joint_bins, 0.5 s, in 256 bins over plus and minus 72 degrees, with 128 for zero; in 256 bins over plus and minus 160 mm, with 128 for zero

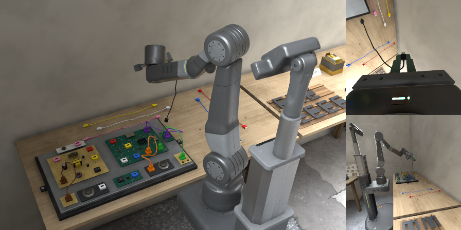R joints -19 13 106 -62 48 -27, 550 -22 346, 60 -50 -63, 76 9 65, 15. Torso joints 444. Base. Camera -741 671 1206, 69 -39 -61, -48 -88 2

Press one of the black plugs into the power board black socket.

129 128 128 128 127 128 0 128 128 128 128
